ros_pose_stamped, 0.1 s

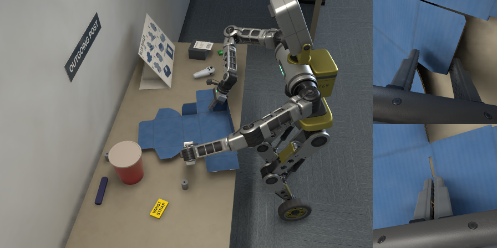R 443 -114 40, 53 9 -84, 0 -99 -11, 2. L 585 191 42, 0 -63 -77, -1 77 -63, 44. Base. Camera 572 1340 1501, 1 -68 -73, -99 8 -8
right_pose: {position: {x: 0.4433, y: -0.1142, z: 0.0398}, orientation: {x: -0.960, y: 0.016, z: -0.276, w: 0.053}}
right_gripper: {position: 0.0021}
left_pose: {position: {x: 0.5855, y: 0.1905, z: 0.0422}, orientation: {x: 0.002, y: -0.942, z: 0.336, w: 0.002}}
left_gripper: {position: 0.0436}
base: {forward: 0.0000, left: 0.0000, turn_left: 0.000}

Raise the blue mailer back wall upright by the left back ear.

right_pose: {position: {x: 0.4436, y: -0.1131, z: 0.0378}, orientation: {x: -0.958, y: 0.018, z: -0.282, w: 0.044}}
right_gripper: {position: 0.0004}
left_pose: {position: {x: 0.5857, y: 0.1796, z: 0.0419}, orientation: {x: 0.003, y: -0.937, z: 0.349, w: 0.004}}
left_gripper: {position: 0.0376}
base: {forward: 0.0001, left: -0.0001, turn_left: 0.000}
